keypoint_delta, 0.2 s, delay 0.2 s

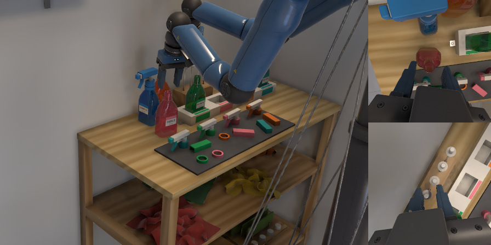R 66 611 1822, 4 91 41, 100 0 -9, 27. L -7 631 1550, -9 98 18, 89 0 46, 50. Base. Camera 828, 3 45 89, 100 -7 0

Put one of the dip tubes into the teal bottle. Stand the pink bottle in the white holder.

R486504490498499503498500503 L500500500 B500500500
